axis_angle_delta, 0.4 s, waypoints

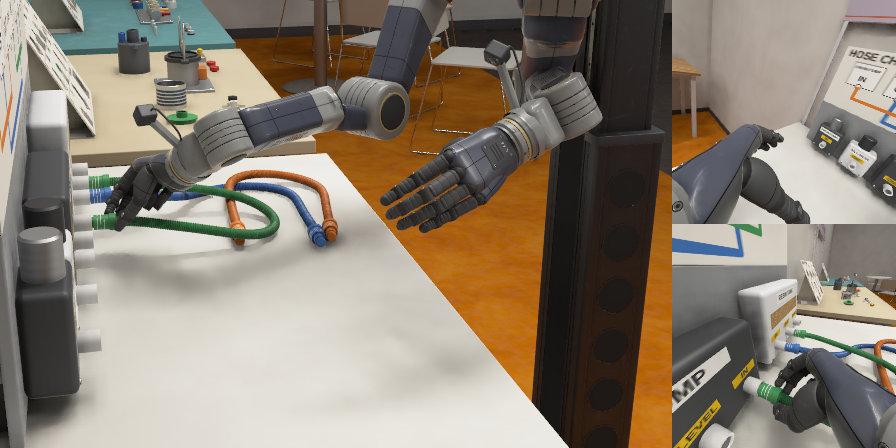R 630 -71 72, 62 -3 -78, 6 -99 9, 16, tips 11 28 124, 24 60 125, 5 57 125, -10 40 62, -21 40 56. L 308 314 207, 77 -33 -55, -47 -87 -13, 96, tips 15 12 123, 21 -106 124, 4 -106 125, -13 -107 122, -28 -104 102. Base. Camera 675 1472 609, -23 -91 -34, -97 24 0

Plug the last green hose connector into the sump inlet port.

right position: 0.8 0.1 0.1; rotation: 0.39 -0.91 0.11 0.6; gripper: 0.0; thumb: 0.5 1.3 -0.3; index: -0.1 -0.5 -0.1; middle: 0.0 -0.6 -0.3; ring: 0.0 0.0 0.2; little: 0.1 0.0 0.1
left position: 0.2 0.0 -0.1; rotation: -0.08 0.98 0.20 0.1
base: 0.1 0.0 0.0
